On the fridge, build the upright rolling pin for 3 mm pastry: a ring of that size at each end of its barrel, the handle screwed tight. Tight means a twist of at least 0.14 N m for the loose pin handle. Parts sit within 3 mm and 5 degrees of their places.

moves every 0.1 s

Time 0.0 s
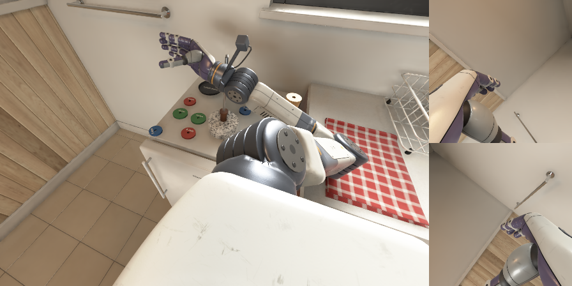C550 R463549367403484483485483597096t515488623i521606624m504606625r487607622l472604602e579596318 L356522258522490597595526482096t515512623i521394624m504394625r487393622l472396602e401600167 E432550

hold
R500499500 L500499500
R500495500e500495500 L500495500e500495500
R500488500e500488500 L500489500e500488500
R500482500e500481500 L500482500e500482500
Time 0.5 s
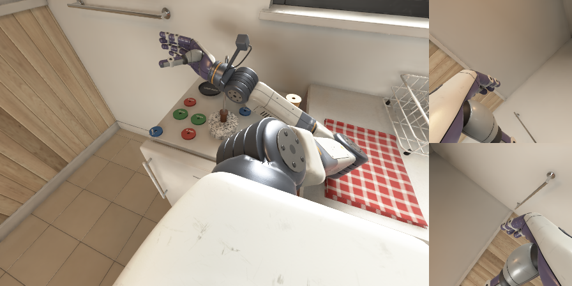C550 R463548367403484483485483597096t515488623i521606624m504606625r487607622l472604602e579596318 L356522258522490597595526482096t515512623i521394624m504394625r487393622l472396602e401600167 E432550

R500478500e500479500 L500478500e500478500
R500474500e499477502 L500473500e498475501
R500472500e499477503 L500472500e498474501
R500474500e500477502 L500474500e498476501
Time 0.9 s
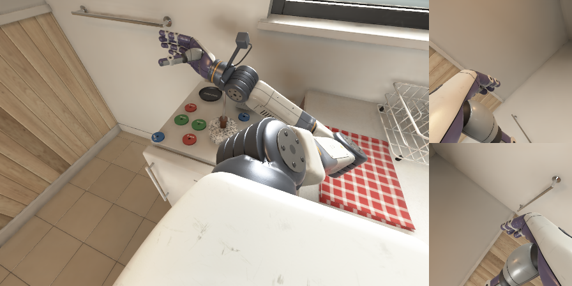C550 R463547367403484483485483597096t515488623i521606624m504606625r487607622l472604602e579596318 L356521258522490597595526482096t515512623i521394624m504394625r487393622l472396602e400599168 E432550

R500478500e500478500 L500478500e500478500
R500479500e500478499 L500479500e501479500
R500478500e500478499 L500478500e501478500
R500476500e500477500 L500477500e500477500
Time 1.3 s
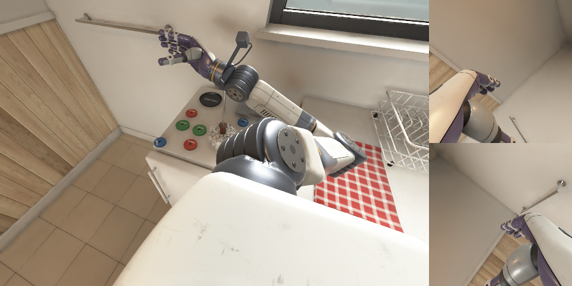C550 R463547367403484483485483597096t515488623i521606624m504606625r487607622l472604602e579596318 L356521258522490597595526482096t515512623i521394624m504394625r487393622l472396602e400599168 E432550

R500476500e500477500 L500476500e500476500
R500476500e500476500 L500476500e500476500
R500477500e500476500 L500476500e500476500
R500477500e500477500 L500477500e500477500
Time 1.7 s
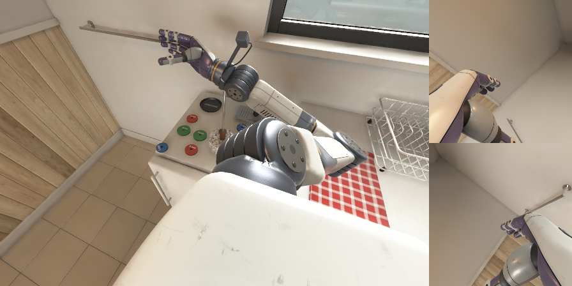C550 R463547367403484483485483597096t515488623i521606624m504606625r487607622l472604602e579595318 L356521258522490597595526482096t515512623i521394624m504394625r487393622l472396602e400597168 E432550

R500477500e500477500 L500477500e500477500
R500478500e500478499 L500478500e501478499
R500478500e500477499 L500478500e501477499
R500477500e500477499 L501477500e500477500
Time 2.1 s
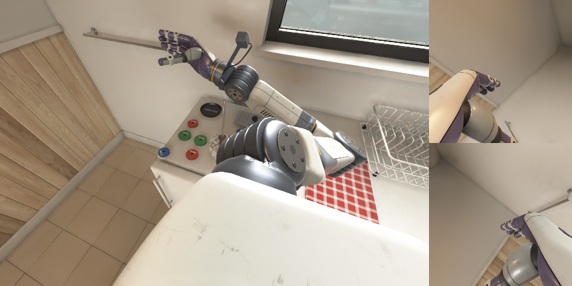C550 R463547367403484483485483597096t515488623i521606624m504606625r487607622l472604602e579596318 L356521258522490597595526482096t515512623i521394624m504394625r487393622l472396602e400599168 E432550

R500476500e500476500 L501476500e500476500
R500476500e500476500 L500476500e500477500
R500480500e501477498 L500480500e501479499
R500485500e501479497 L500485500e503483498
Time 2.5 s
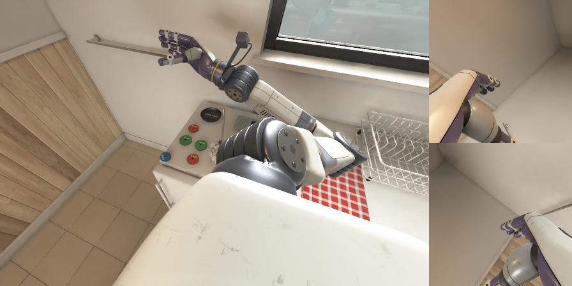C550 R463547367403484483485483597096t515488623i521606624m504606625r487607622l472604602e579596318 L356521258522490597595526482096t515512623i521394624m504394625r487393622l472396602e400599168 E432550

R500491500e501487497 L500491500e502489499
hold
hold
hold
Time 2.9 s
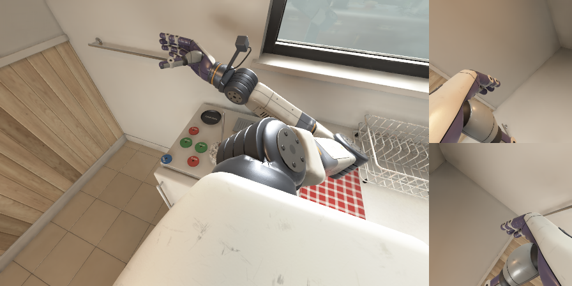C550 R463549367403484483485483597096t515488623i521606624m504606625r487607622l472604602e579596318 L356522258522490597595526482096t515512623i521394624m504394625r487393622l472396602e401600167 E432550

hold
hold
hold
B499500496
B498500489
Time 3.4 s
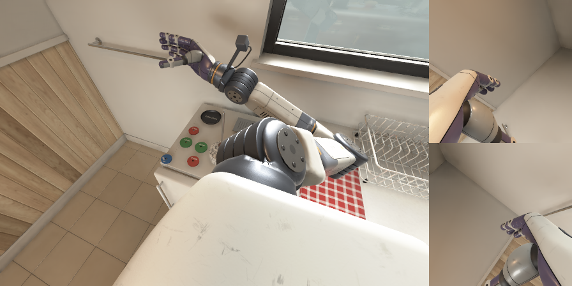C550 R463549367403484483485483597096t515488623i521606624m504606625r487607622l472604602e579596318 L356522258522490597595526482096t515512623i521394624m504394625r487393622l472396602e401600168 E432550

B497500479
B495500469
B493500459
B492499450
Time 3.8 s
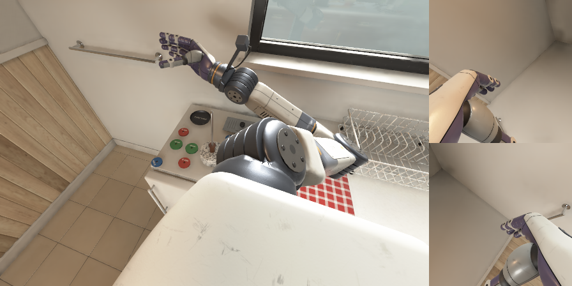C550 R463549367403484483485483597096t515488623i521606624m504606625r487607622l472604602e579596318 L356522258522490597595526482096t515512623i521394624m504394625r487393622l472396602e401600167 E432550

B491499442
B489499435
B487498429
B486497423
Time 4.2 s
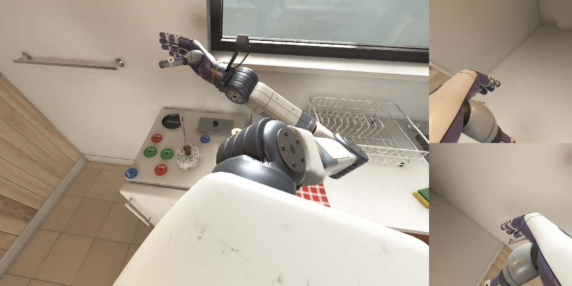C550 R463549367403484483485483597096t515488623i521606624m504606625r487607622l472604602e580596318 L356522258522490597595526481096t515512623i521394624m504394625r487393622l472396602e401600167 E432550

B486496420
B486495418
B486494416
B486494414
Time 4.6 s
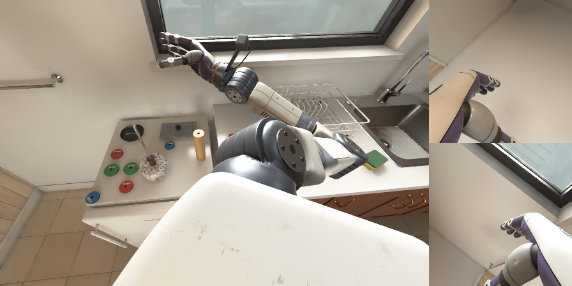C550 R463549367403484483485483597096t515488623i521606624m504606625r487607622l472604602e583596315 L356522258522490597595526481096t515512623i521394624m504394625r487393622l472396602e400600171 E432550

B487493415
B488492418
B488491420
B489491424
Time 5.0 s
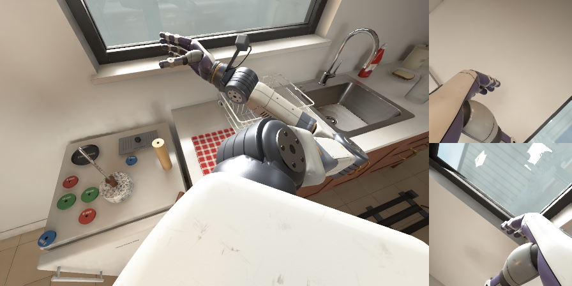C550 R463549367403484483485483597096t515488623i521606624m504606625r487607622l472604602e579596317 L356522258522490597595526481096t515512623i521394624m504394625r487393622l472396602e401600167 E432550

B491492430
B493493437
B494493443
B495493452
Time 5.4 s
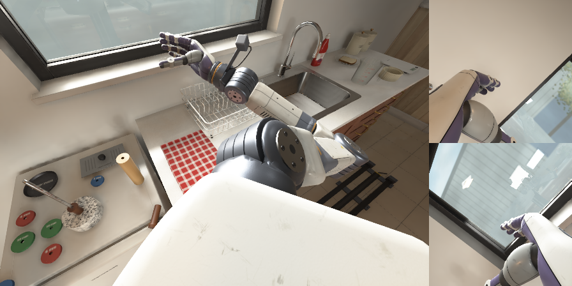C550 R463549367403484483485483597096t515488623i521606624m504606625r487607622l472604602e581596316 L356522258522490597595526481096t515512623i521394624m504394625r487393622l472396602e400600170 E432550

B496495461
B497496470
B499497480
B499498490
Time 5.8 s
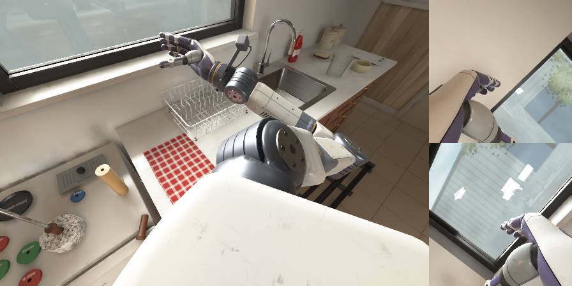C550 R463549367403484483485483597096t515488623i521606624m504606625r487607622l472604602e579596317 L356522258522490597595526482096t515512623i521394624m504394625r487393622l472396602e400600167 E432550

hold
hold
hold
hold
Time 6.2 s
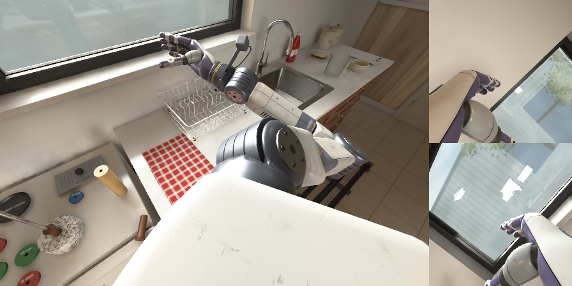C550 R463549367403484483485483597096t515488623i521606624m504606625r487607622l472604602e579596318 L356522258522490597595526482096t515512623i521394624m504394625r487393622l472396602e401600168 E432550

hold
E503500
E520500
E548499
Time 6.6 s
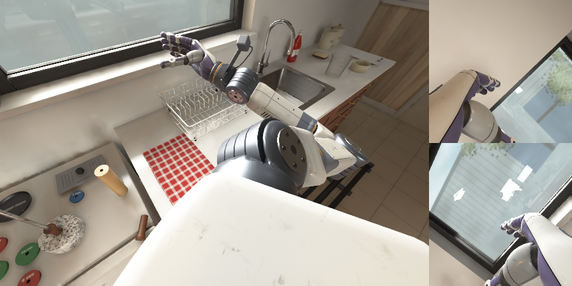C550 R465549368403484484487483598096t515488623i521606624m504606625r487607622l472604602e580596316 L357522261523490597595526480096t515512623i521394624m504394625r487393622l472396602e400600169 E433550

E583499
E615498
E639498
E651498
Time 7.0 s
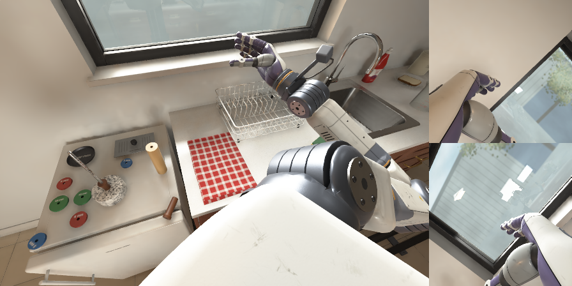C550 R521549369404484524527483595096t515488623i521606624m504606625r487607622l472604602e607596276 L380522313559490580579526444096t515512623i521394624m504394625r487393622l472396602e383600212 E456550

E652498
E640498
E616498
E583499
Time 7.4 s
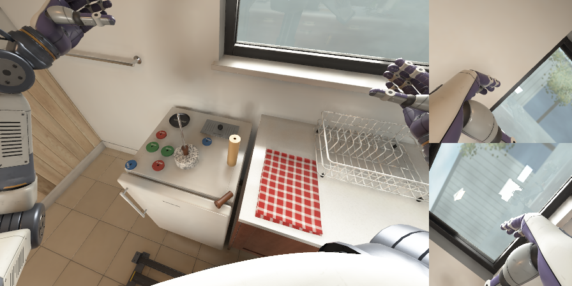C550 R595549331434484574575483563096t515488623i521606624m504606625r487607622l472604602e613596206 L446523365594490532534526410096t515512623i521394624m504394625r487393622l472396602e392600279 E490549

hold
hold
hold
hold
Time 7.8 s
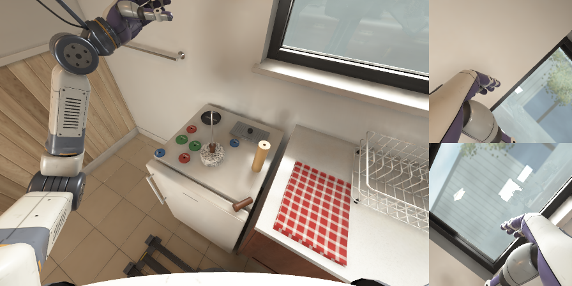C550 R610549314447484583585483550096t515488623i521606624m504606625r487607622l472604602e608597187 L469523371598490517519526405096t515512623i521394624m504394625r487393622l472396602e401600296 E500549

hold
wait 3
Li498500500m500513500r500505501
Li496500500m500539491r500528499l501515506
Li495500500m501556468r501560478l505546502
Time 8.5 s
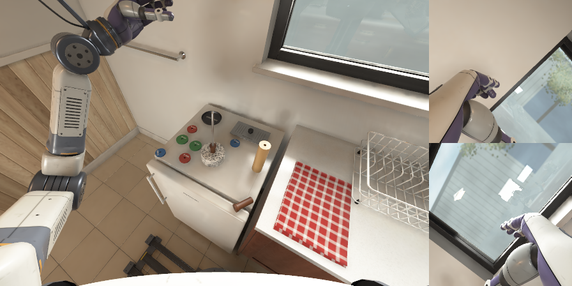C550 R610549313447484583585483550096t515488623i521606624m504606625r487607622l472604602e608597187 L469523371598490517519526405089t515512623i518395624m504422621r487412622l473405607e401600296 E500549

Lm502546454r502559452l507563477
Li498500500m502523460r504534448l506547454
Lm501506479r502508467l504518458
Ll500500480
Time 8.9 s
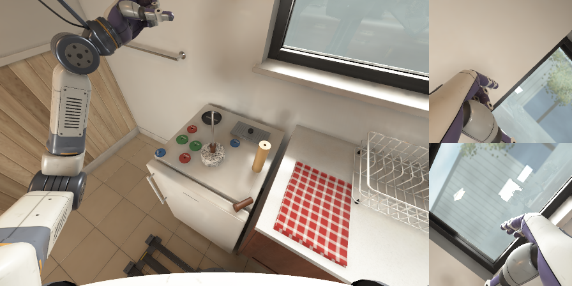C550 R610549313447484583585483550096t515488623i521606624m504606625r487607622l472604602e608597187 L469523371598490517519526405071t515512623i516395624m506457575r490460568l479462564e401600296 E500549

Lr500499497l501500496
R498504502499500500500t500509501i500491501m500491500r500491500l500493504 L498504500499499501500t500491501i500509501l500500497
R493513506497500499500t500512501i500488501m500488500r500488500l500491505 L494516500498498502500t500488501i500511501r500500499
R486525510495499498500t500513501i500487501m500488500r500488500l501491504 L489529501496496504500t500486501i500514501
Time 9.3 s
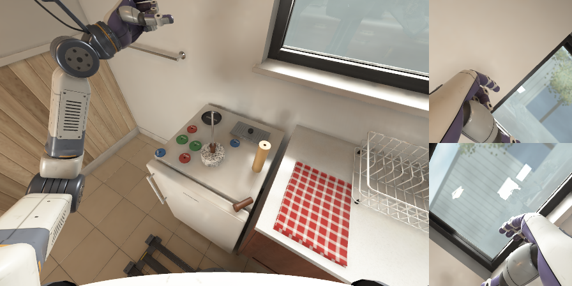C550 R609551314447485584585484550087t515496624i521597626m504599625r488599622l472599605e607598188 L468525371598492518519525405060t515504624i516403625m506457575r490460566l478461560e400601295 E500549

R480536515493499497500t500512500i500489500m500488500r500488500l501490504 L484543501495494505500t500493501i500503501
R476543518491499496500t500506501i500497500m500498500r500494500l500495502 L481550501493492506500t500488501i500513501m500500498r500500499l501500499
R475546520490499496500t500502500m500498500r500498500l500496502 L480555501493492507500t500497500i500502500m500500499r500499500l501500500
R475547520490498496500t500506500i500498500m500498500r500498500 L481554501493492507500t500488500i500512500m500500498r500500499l500500499
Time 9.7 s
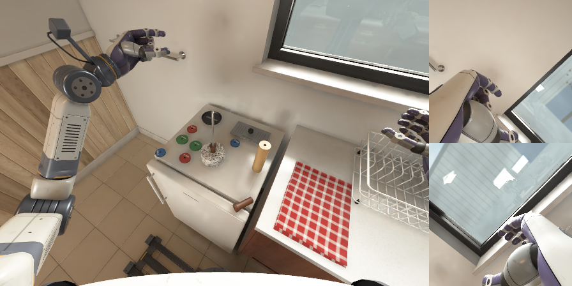C550 R600567321446497584583485553070t515505625i521590626m504591625r488589622l472591609e604606192 L461544372596501528527519406042t515493625i516415626m506457573r490460565l479461559e395608284 E500549

R475548520490498496500t501519499i500490500m500493500 L481555501493492508500t500503499i500498499m500500501r500500501l500500501
R475548520490498496500t500501500i500499500m500499500e491519515 L481555501492491508500t500495500i500506500m500500501r499500500l500499500
R475547520490499496500i500501500m500499500e490519516 L480554502492492507500t500504499i500496499r500500501l500500501
R474548520490499496500i500503500 L480555502492492507500
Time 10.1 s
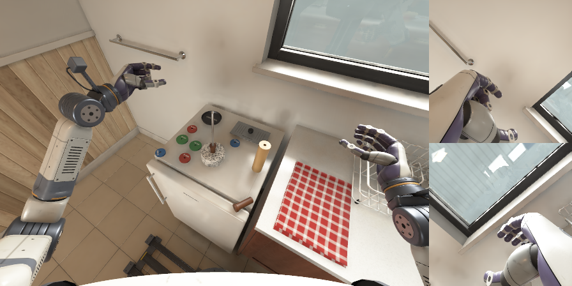C550 R589589330444512582581489557062t515510625i521587626m504587625r488587622l473588610e599614198 L452569373591515539537511408039t515491625i515416625m506457574r490460566l478461560e391614272 E500549

R475547520490499496500m500499500 L480554502493492507500
R475547520489498496500 L481555501493491508500
R475547520489498496500 L481555502493491508500
R475547520490499496500 L482554502492492507500
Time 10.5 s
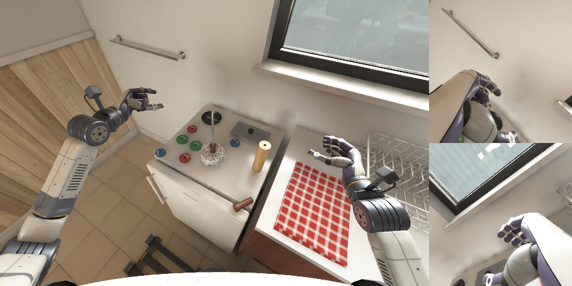C550 R578608338443526578580493560064t515508625i521586626m504587625r488587622l473588610e593622206 L444591374584529547547507412043t515493624i515413625m506457574r490460566l478461560e391618262 E500549

R475547521490499496500 L481554502492492507500
R474547521490499496500e484516522 L481555502493492507500
R475547521490498496500e485514522 L481555502493491507500
R475547520490498496500e482514522 L481555502493491507500
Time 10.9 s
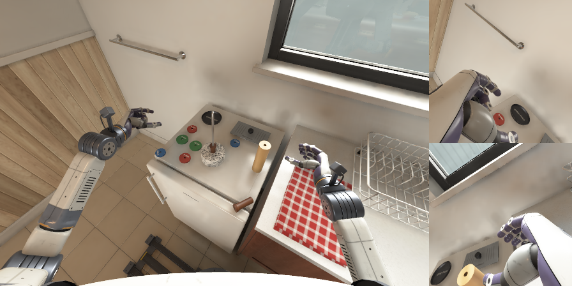C550 R568628346444539573578496562064t515508625i521586626m504587625r488587622l473588610e586629214 L436613375575541552556503417043t515493624i515413625m506457574r490460566l478461560e393622254 E500549

R475547520490499496500e479514523 L481554502492491508500
R477543518491499496500e480512521 L481554502492492508500
R481535515493499497500e484510518 L481554502493492507500
R487524511495499498500e489506513 L481555502493492507500
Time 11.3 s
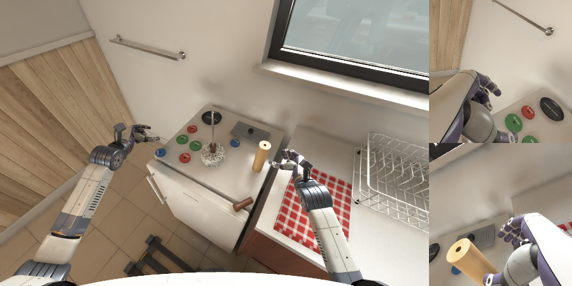C550 R560644352445550567577500564064t515508625i521586626m504587625r488587622l473588610e578634222 L428635376564553555565501424043t515493624i515413625m506457574r490460566l478461560e398626250 E500549

R493512505497500499500e494503507 L482554502493491507500
L482554502492491508500
L482554502492491508500
L483550502493492507500
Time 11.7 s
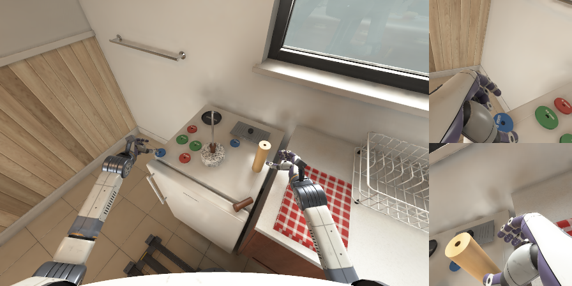C550 R559646353445551566577500564064t515508625i521586626m504587625r488587622l473588610e576635224 L421654377553564556572500431043t515493624i515413625m506457574r490460566l478461560e405630250 E500549

L487541502495494505500
L491529501496495504500e510503504
L495515501e504501503
Le502501501
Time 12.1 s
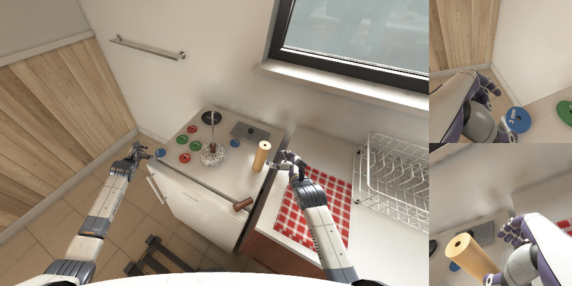C550 R559646353445551566577500564064t515508625i521586626m504587625r488587622l473588610e577635224 L417667377546569555577501436043t515493624i515413625m506457574r490460566l478461560e409632251 E500549

L500500500
hold
L500500500
L504505504
L509511509
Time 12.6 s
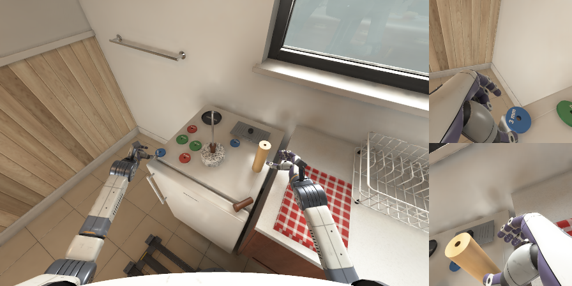C550 R559646353445551566577500564064t515508625i521586626m504587625r488587622l473588610e577635224 L417668377546570555577501436043t515493624i515413625m506457574r490460566l478461560e410632252 E500549

L513516513
L513518515
L512518514
L510515512
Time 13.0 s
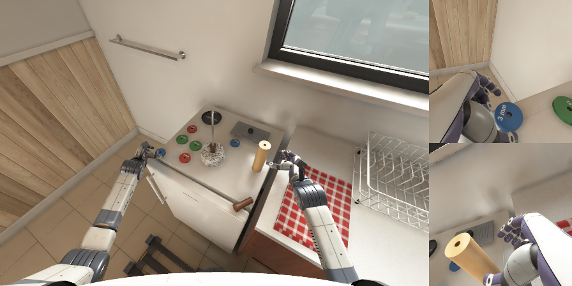C550 R559646353445551566577500564064t515508625i521586626m504587625r488587622l473588610e577635224 L422675383546570555577500436043t515493624i515413625m506457574r490460566l478461560e416633258 E500549

R500500500 L507509508
hold
hold
L499500500
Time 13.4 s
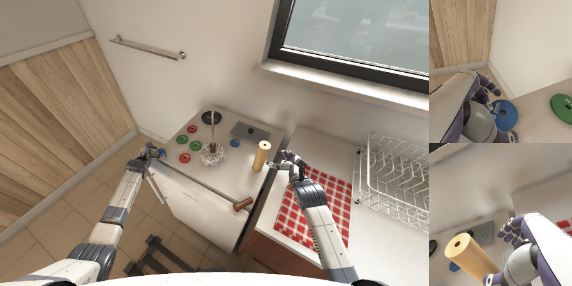C550 R559646353445551566577500564064t515508625i521586626m504587625r488587622l473588610e577635224 L424677385546570555577501436043t515493624i515413625m506457574r490460566l478461560e419633260 E500549

hold
Lt500489500i500511500
L500500500t500486500i500513500
Li500513500
Lt500491500i500508500
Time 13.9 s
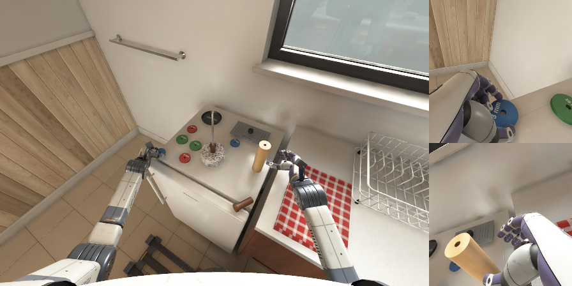C550 R559646353445551566577500564064t515508625i521586626m504587625r488587622l473588610e577635224 L424677385546570555577501436029t515484624i515423625m506457574r490460566l478461560e419633260 E500549

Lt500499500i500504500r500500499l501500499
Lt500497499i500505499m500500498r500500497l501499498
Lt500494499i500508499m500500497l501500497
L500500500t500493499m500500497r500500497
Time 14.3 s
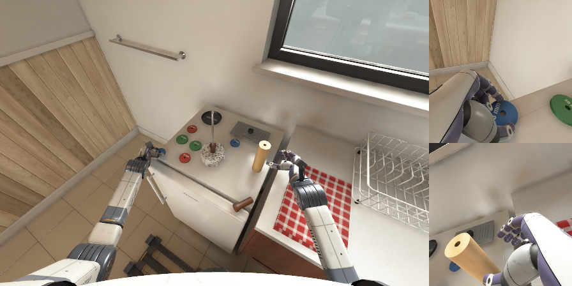C550 R559646353445551566577500564064t515508625i521586626m504587625r488587622l473588610e577635224 L424676385546569556577501436021t516479624i516429625m506457572r490460564l479461558e419633260 E500549

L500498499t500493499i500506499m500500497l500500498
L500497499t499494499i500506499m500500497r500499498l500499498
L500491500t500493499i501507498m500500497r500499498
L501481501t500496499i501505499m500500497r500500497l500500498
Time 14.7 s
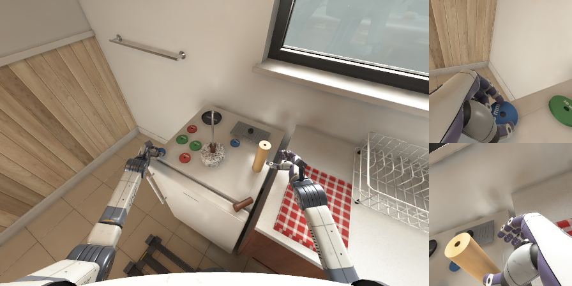C550 R559646353445551566577500564064t515508625i521586626m504587625r488587622l473588610e577635224 L424675385546570555577500436020t515478624i515430625m506457569r490459561l479460556e418633260 E500549

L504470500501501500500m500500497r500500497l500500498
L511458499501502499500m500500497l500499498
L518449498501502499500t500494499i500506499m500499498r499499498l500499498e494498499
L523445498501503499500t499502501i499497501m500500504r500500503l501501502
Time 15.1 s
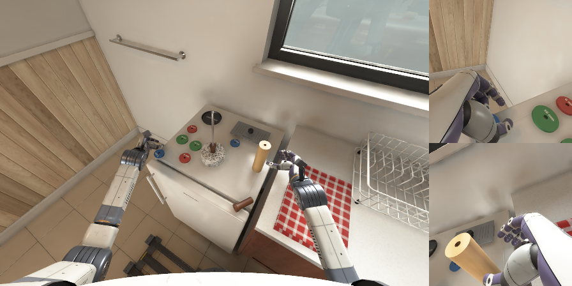C550 R559646353445551566577500564064t515508625i521586626m504587625r488587622l473588610e577635224 L429657384547569555576501434011t516473623i516437624m506456565r490459558l479459553e417633259 E500549

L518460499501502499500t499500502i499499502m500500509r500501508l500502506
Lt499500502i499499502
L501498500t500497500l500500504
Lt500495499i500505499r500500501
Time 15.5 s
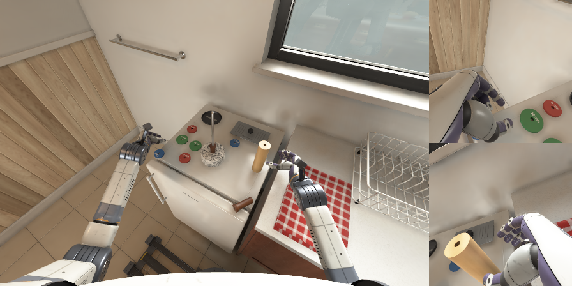C550 R559646353445551566577500564064t515508625i521586626m504587625r488587622l473588610e577635224 L432650384549568555575501433012t515472624i515435626m506456574r490460566l479461559e416632260 E500549

Lt500498500i500501500m500500501
hold
L497503498t500512501i500486500
L492509495t500522500i500477500
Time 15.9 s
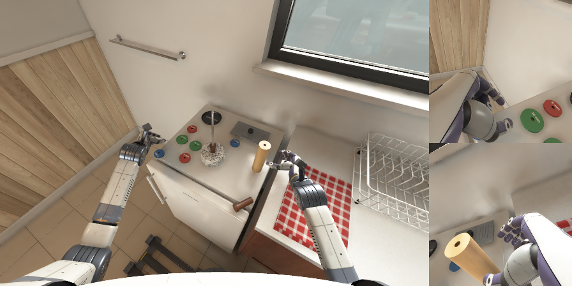C550 R559646353445551566577500564064t515508625i521586626m504587625r488587622l473588610e577635224 L431650384549568555574501433019t515477625i515429626m506456574r490460566l479461560e416632259 E500549

L483517491499499501500
L476523487
L472526484499498501500
L472528483
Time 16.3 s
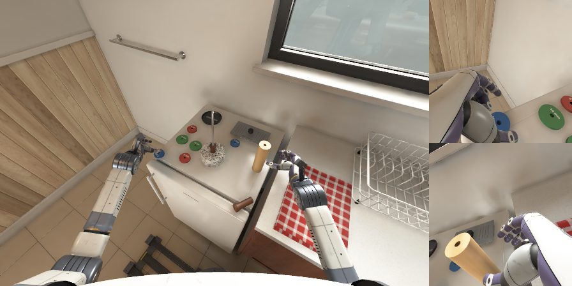C550 R559646353445551566577500564064t515508625i521586626m504587625r488587622l473588610e577635224 L422659378547569555576501435043t515493624i515413626m506456574r490460566l479461560e412632254 E500549

L475525486
L481520489500499500500
L487513493
hold
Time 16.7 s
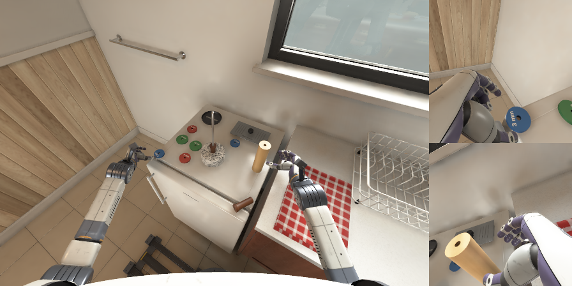C550 R559646353445551566577500564064t515508625i521586626m504587625r488587622l473588610e577635224 L415666374546569556576501435043t515493624i515413626m506456574r490460566l479461560e409632249 E500549

hold
hold
L505508505499499500500
L510515511
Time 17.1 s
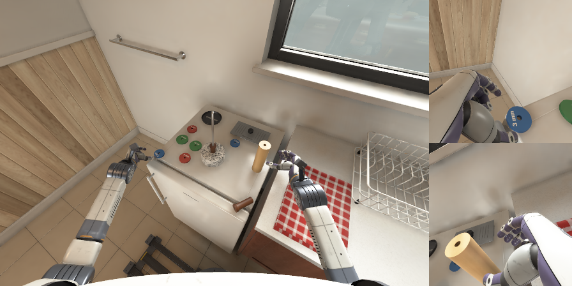C549 R559646353445551566577500564064t515508625i521586626m504587625r488587622l473588610e577635224 L416669376546569555577500436043t515493624i515413626m506456574r490460566l479461560e410632249 E500549

L514521515
L513520516500500501500
L513519515
L511515512
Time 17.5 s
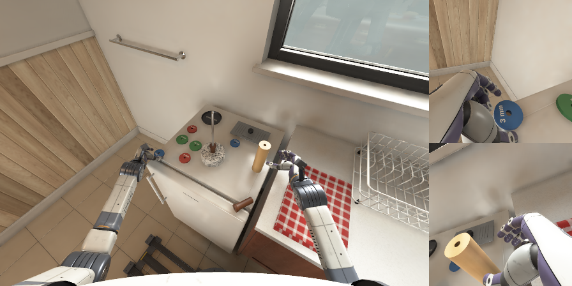C550 R559646353445551566577500564064t515508625i521586626m504587625r488587622l473588610e577635224 L421676382546570555577501436043t515493624i515413626m506456574r490460566l479461560e416633256 E500549

L506509507
L502504503
hold
hold
Lt500493500i500504499
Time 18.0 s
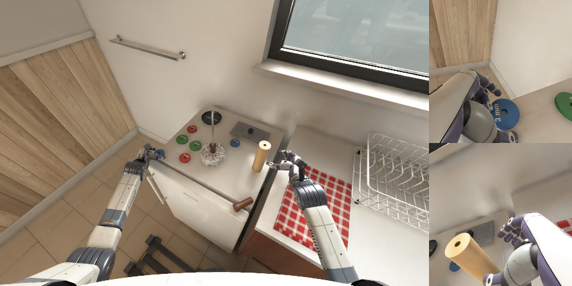C550 R559646353445551566577500564064t515508625i521586626m504587625r488587622l473588610e577635224 L422678383546570555577501436043t516493624i515413626m506456574r490460566l479461560e419633258 E500549

Lt500487500i500510500
Lt499488500i500511500
Lt499490500i500512500
Lt499501500i500502500
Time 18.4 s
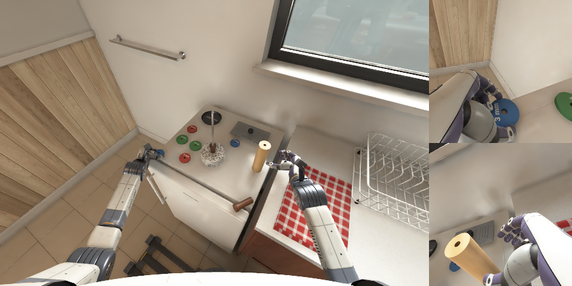C550 R559646353445551566577500564064t515508625i521586626m504587625r488587622l473588610e577635224 L422678383545570555577501436030t516484625i515422626m506456574r490460566l479461560e419633258 E500549

Lt500494499i501508499m500500498r500499498l500500498
Lt500486497i502514497m500500497r500500497
Lt500483497i502516497m500500497l501500497
Lt500481497i501518497m500500497r500500497
